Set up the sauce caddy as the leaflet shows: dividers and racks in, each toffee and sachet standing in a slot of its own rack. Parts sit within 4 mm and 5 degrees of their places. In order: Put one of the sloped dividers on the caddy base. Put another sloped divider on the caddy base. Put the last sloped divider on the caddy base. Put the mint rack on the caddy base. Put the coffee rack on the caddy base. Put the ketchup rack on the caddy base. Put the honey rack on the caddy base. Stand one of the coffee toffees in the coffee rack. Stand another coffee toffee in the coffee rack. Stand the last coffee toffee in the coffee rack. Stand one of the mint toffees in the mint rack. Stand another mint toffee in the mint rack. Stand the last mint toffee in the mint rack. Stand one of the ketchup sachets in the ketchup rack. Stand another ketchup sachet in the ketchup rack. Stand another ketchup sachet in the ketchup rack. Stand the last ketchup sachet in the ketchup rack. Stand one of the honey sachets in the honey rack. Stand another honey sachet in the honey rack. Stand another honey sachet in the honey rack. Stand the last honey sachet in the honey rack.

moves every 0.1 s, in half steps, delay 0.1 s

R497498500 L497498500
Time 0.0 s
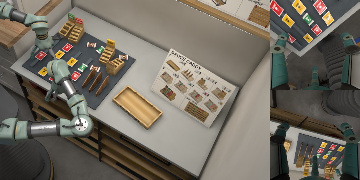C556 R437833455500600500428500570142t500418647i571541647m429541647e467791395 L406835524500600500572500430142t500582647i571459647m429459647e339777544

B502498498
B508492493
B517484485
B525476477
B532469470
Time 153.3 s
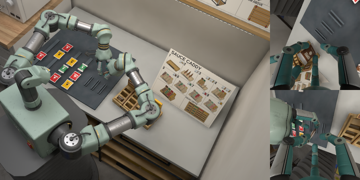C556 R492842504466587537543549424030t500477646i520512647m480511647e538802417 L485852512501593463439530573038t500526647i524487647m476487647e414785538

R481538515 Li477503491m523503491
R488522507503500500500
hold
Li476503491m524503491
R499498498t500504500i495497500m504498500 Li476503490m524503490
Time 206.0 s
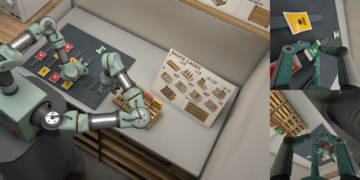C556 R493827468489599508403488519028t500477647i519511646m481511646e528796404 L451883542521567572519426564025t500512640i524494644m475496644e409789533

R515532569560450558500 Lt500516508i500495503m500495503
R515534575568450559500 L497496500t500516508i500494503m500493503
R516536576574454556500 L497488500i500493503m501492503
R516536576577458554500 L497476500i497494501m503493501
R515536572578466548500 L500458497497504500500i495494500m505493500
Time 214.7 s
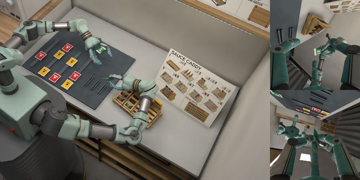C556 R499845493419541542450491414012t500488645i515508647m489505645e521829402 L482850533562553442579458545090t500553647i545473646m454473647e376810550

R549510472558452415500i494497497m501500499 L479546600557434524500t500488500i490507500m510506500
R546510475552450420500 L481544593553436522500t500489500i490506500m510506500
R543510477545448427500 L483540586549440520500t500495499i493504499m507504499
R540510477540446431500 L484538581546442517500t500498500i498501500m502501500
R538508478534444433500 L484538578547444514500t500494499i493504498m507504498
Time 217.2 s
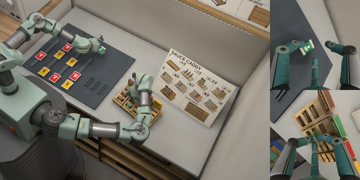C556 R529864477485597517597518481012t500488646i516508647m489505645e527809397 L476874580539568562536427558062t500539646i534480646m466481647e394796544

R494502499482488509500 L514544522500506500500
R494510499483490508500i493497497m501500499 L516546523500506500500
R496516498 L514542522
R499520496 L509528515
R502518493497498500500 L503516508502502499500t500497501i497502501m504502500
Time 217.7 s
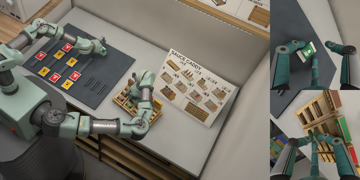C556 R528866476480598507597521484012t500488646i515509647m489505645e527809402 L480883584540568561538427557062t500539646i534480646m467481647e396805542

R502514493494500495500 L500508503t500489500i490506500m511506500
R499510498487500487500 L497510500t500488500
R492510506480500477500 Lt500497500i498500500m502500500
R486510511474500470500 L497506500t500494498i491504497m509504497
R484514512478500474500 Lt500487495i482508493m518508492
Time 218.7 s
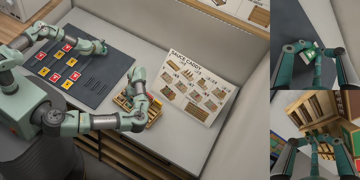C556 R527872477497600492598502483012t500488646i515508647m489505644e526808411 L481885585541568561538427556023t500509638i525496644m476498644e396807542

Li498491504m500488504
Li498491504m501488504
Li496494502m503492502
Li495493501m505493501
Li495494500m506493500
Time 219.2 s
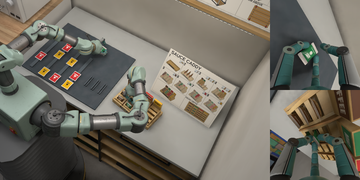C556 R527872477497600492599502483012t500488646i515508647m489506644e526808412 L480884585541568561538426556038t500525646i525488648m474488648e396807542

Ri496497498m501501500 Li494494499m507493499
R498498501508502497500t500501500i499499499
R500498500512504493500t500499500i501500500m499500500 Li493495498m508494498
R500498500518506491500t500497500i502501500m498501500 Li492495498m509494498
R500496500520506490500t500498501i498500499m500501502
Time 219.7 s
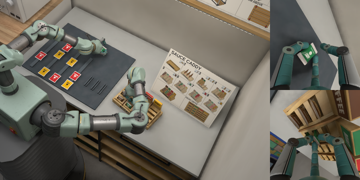C556 R527872478499600495598500482013t500487646i517509647m489505644e526809410 L481884585541567561538426556039t500525646i525487648m474487648e396807542

Li491496498m510494498
R497496500509504495500t500499501i499500500 Lm510495497
Rt500502499i497498499m501500499 Li490496497m511495497
R497496500502504499500t500505498i494496498m504498498 Li489497497
R497496500500508500500t500505500i496498500m503498500 Lm512495497
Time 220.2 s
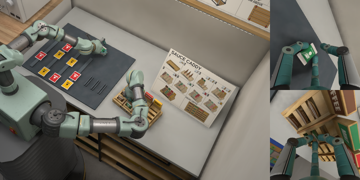C556 R528872478503600503598498479011t500487646i514508646m489506645e527810405 L481884585541567561538426556039t500525646i525486647m475486647e396807542

R497496500500512500500i501501500m500500501 Li489497497m513496497
R497496500500516500500t500503501m497502501 Li488497497
R497498500500516500500t500494500i500500499m496503501 Lm514496497
R497496500t500489500i502501500m493504501 Li487498497
R497494500500508500500t500487499i502501500m495503500 Lm515496497
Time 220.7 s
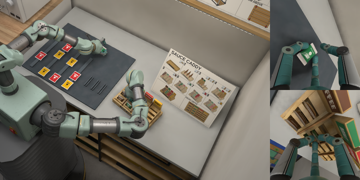C556 R528872478503600503595498470016t500485647i515509646m486508647e527810405 L481884585541567561538426556039t500525646i525486647m475486647e396807542

Rt500494500 Li486498496m515496496
Rt500499500i501500500 Lm516497496
Rt500502500 Li485498496
Li484499496m517497495
R497496500
Lm518497495
R497492500 L495502496i483499496
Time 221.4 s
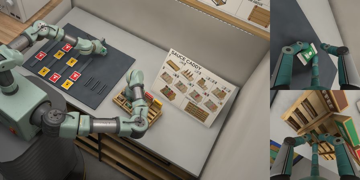C556 R528872478503600503595498468023t500480646i517510647m483510647e527810405 L481884585541567561538426556038t500525646i525486647m475487647e396807542

R497472500e499498506 L495494496m519497495
R494448502t500497500i503502500m497501500e502482509 L494480495497500500500i482499495
R483428508504504502500e502478509 L495458486492496499500m519498494
R465418517508510504500t500498500m498501500 L494438472482492493500i481501494m519500494
R432416533517522512500m499501500 L495428438463480485500i481503493m520502493
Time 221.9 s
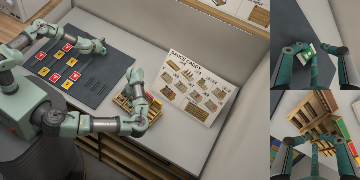C556 R526863479502600505594499467028t500477646i519511647m481511647e527807406 L480880583541569559536428559040t500525646i525484648m476483648e395802543

R398420548525532519500 L493430402440466478500i480504493m520503493e475444517
R374422562530540525500 L492434369422452474500m520504492e477448513
R362424566532544531500 L492436352413442476500i480505492m521505492e480464510
R357424570531546534500 L492436342407436481500i479505492e485472507
R359426569531544537500 L492438339406432487500m521506491e492484503
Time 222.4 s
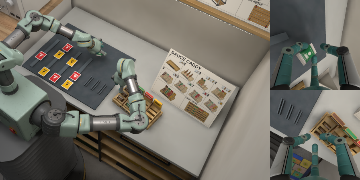C556 R506849490492597522584518449029t500477646i520512647m481511647e526809410 L479869563538584538509456589039t500525646i525485648m476484648e391794545

R369432563527540535500 L491438338406428497500i478505491m522506491e502494499
R389440553523534533500 L491440338407426504500i478506491m522506491e509502495
R424460536516524523500 L491442338410424511500
R455476520 L492444342413426519500i478506491m523505491
L494450361426434522500i477505491
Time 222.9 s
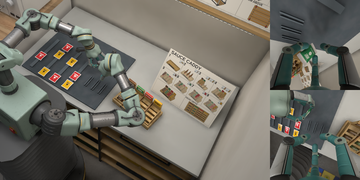C556 R484838502480589541563543436029t500477646i520512647m481511647e523816421 L477857528528596495457518588038t500525646i524487647m476486647e391792545

L494458388440448521500i477505491m524505490
L495472428461466515500i476505491m524505490
hold
L496492485i476505490m525505490
Li475505490
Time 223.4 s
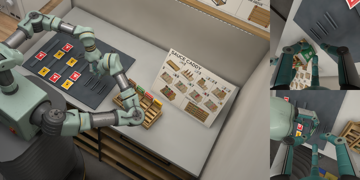C556 R484837502480589541562544435029t500477646i520512647m481511647e523816421 L476852513522594475435533569037t500525646i524487647m476487647e394793544

Lm526505489
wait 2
Li474504490m527505489
R496504501501500502500
R494514505505498504500 Li473504489
R490528513508498507500 Lm528505488
R486544518509496508500
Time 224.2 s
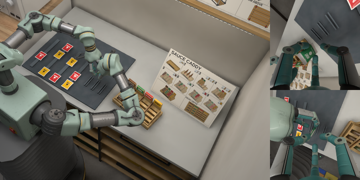C556 R483838502479588542562545436029t500477646i520512647m481511647e523817421 L476852513522594475435534568037t500525646i524487647m476487647e394793544

R483550523506496508500 Li472505489
R483550523 Li472505488
R485538519502498503500 Lm529504487
R489522511 Li471505488
hold
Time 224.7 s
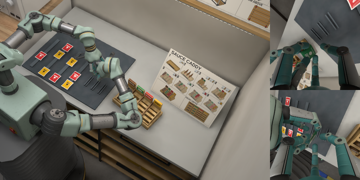C556 R481848507474586545561550439029t500477646i520512647m481511647e520826421 L476852513522594475435534568037t500525646i524487647m476487647e394793544

R496502501 Lm530504487
Rt500505500i496497500m504498500 Li470505487
hold
Ri496497500m504497500
Rt500505500i495498500m504497500 Lm531504486
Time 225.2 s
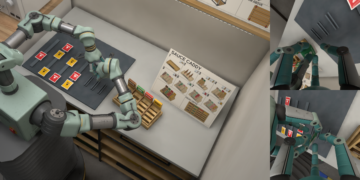C556 R480849507474585545561551439022t500481647i517509647m483510647e520826421 L476852513522594475435534568037t500525646i524487647m476487647e394793544

Rt500499500i495498500m504497500 Li469505486
Rt500499500i495498500m505498500
Rt500501499i499499499m501500499 Lm532505486
Rt500507498i497497498m503498498 Li468505486
Rt500509497i496496497m504497497
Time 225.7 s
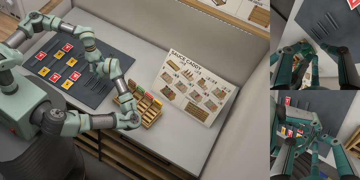C556 R480849507474585545561551439016t500481647i512508647m488508647e520826421 L476852513522594475435534568037t500525646i524487647m476487647e394793544

Rt500507497m505496497 Lm532504485
R497496500t500506498 Lt500509500i475500488m525500488
R497494500 L497496500t500518500i483495491m517494491
R497492500i497496498m502497499 L497494500t500524500i492489494m508488494
R497492500 L497492500t500520500i498487496m502486496
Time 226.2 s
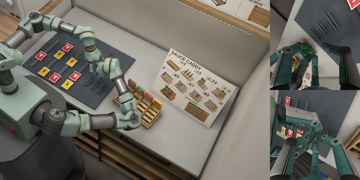C556 R481848507474585545561551439012t500483647i511508646m490507645e520826421 L476852513522594475435533568048t500537647i524484645m476484646e394793544

L498490497i502488497m499487497
R494494499t500505498i496496498m503496498 L498488497i504488499m495490499
Li507492500m492493500
Li510495502m486498503
Li514502503m484503503
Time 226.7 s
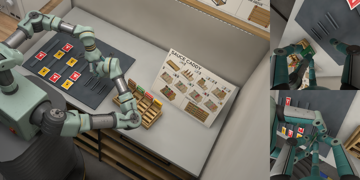C556 R480848507474585545561551439012t500484647i510508646m490508645e520826421 L476851513522594475435534569078t500553647i530468643m470468643e394793544

Li513505503m488503503
Li509505502m492504501
Li505503501
hold
L494498505
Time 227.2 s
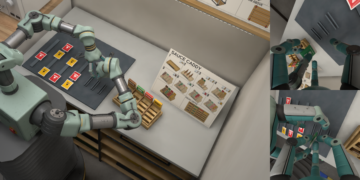C556 R480847507474585545561551439012t500484647i510508646m491508645e520826422 L476851513522594475435534568090t500553647i545473647m455473646e394793544

R499496498 L484500515
R499490496 L467506533
R503484490 L446514557501498502500
R510480480499494493500 L427522582504496505500
R519482465499482483500 L411532604506492508500
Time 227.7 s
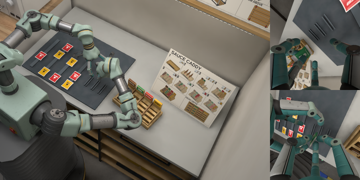C556 R481846507474585545561551439012t500484647i510508646m491508645e521824421 L471852519522594475435533568090t500553647i546473647m454473646e387793547

R533490444496464468500 L402538619509488511500
R547500420493442452500i498496498m502496498 L398544627511486514500
R562506404488424441500 L395546632512484516500
R573512395482412438500 L393548633512484516500
R586512408477404437500 L393548633512484516500t500491500i493504500m508504500
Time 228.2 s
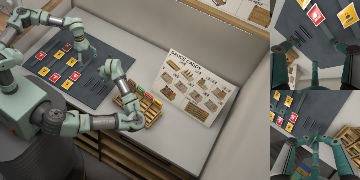C556 R489846494485593535588529462012t500484647i510508645m491508645e526812411 L453861543516597483427524564090t500553647i546473647m454474646e372794553

R599514431472400441500 L393548633514484515500t500488500i490506500m511506500
R613512460467396444500e507428502 L393548633514484515500t500488500i490506500m511506500
R625512489461396449500e502432529 L396548631513484513500t500497500i496502500m504502500
R632512507457396455500 L409542614511484511500t500489498i486508497m514508497
R632512517454400460500 L430532587510488510500t500497500i496502499m503502500
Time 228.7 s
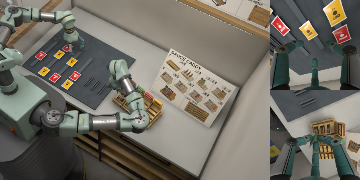C556 R511850483506599511596491525011t500484647i510508645m491508645e527798410 L433870570509599492419512557067t500541647i536479647m464479646e361797555

R617516518456412469500 L454518555t500489498i487508497m512507497
R594524513464430477500 L475508527505496504500t500503501i504498501m495498502
R563538509473452485500e490488546
R534548504e493504531 L496498501m493496502
R514544502e496512521
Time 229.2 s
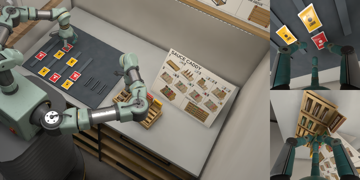C556 R530854485521598494571489569011t500484647i510508645m491508645e526791418 L426874579506600496416507554055t500537646i530483646m469482646e359798555

R503532500e497512512
R500516500
R499506498
hold
hold
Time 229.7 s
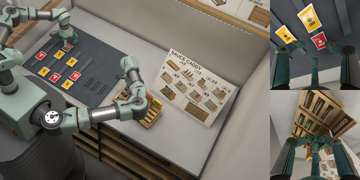C556 R532860485523597492567490573011t500484647i510508645m491508645e526792420 L426874580505600496416506554061t500538647i533481646m466480647e359798555

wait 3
R499498498
L500498497
hold
hold
R500500497498502501500 L500508497
R502502499498504504500 L500520497
R503508500495506506500 L503536498
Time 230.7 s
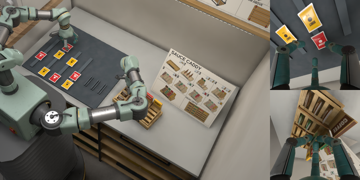C556 R532860485523597492568490573011t500484647i510508645m491508645e526793420 L427875579505600496416506554061t500539647i533481646m466480647e360798555

R501512502495506506500 L503546498499498498500
R501520502 L502548499
R498526501497502502500 L500540500
R494526502 L499526498
R492524503 L497512500502500499500t500496500i497502500m504502500
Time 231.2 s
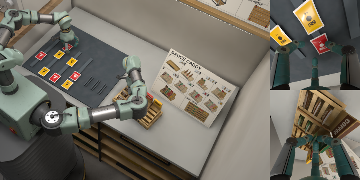C556 R533864485519597488570495571011t500484647i510508645m491508645e525795423 L427883579506600496416507553062t500539647i533481646m466480647e361804554

R492516503505500506500 L494504499t500499500i496502500m505503500
R497512500513498513500 L491502502i493504500m508505500
R506508495522496521500 L490502503498500497500t500497499i497501499m503502499
R514508489530494525500 L486502505t500494499i495503499m505503498
R516504488535494513500 L482498506494500492500t500492499i495503498m505503498
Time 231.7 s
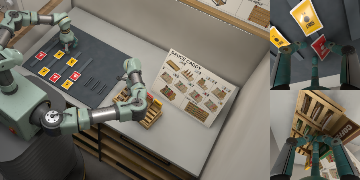C556 R532868486512599495570495572011t500484647i510508645m491508645e526799417 L426884580507600496416508553051t500537646i528484646m473484646e360804554

R513500490534496499500 L481494507493500488500i495503499
R508494494527498492500 L481492507492500486500t500495499i496503499m504502499
L482490509495500486500t500496499i496502499m504502499
L482490509495500491500t500496499i496502499m504502499
R500496500503500498500 L483490508t500496500i496502499m505503499
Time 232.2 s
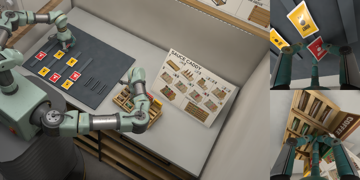C556 R534868485511599513568483571011t500484647i510508645m491508645e527802407 L423884582514599492416516553036t500528645i522488644m479488644e354805555

L486490505t500497502i498501502m501501502
L488492504t500493502i495503503m506503503
R499498498 Lt500491501i494503502m506504502
Lt500489501i491505501m509505501
Lt500495498i493504497m507504497
